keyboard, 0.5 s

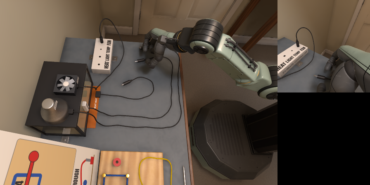R 70 544 404, -41 90 -16, -15 10 98, 24, tips 22 26 129, 22 85 130, 8 53 89, -14 48 80. Camera 1423, 7 90 42, 100 -8 0

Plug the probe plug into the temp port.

> d28 f5 w31 i5 q7 j1 x11 thumb 0 4 0 index 0 -4 0
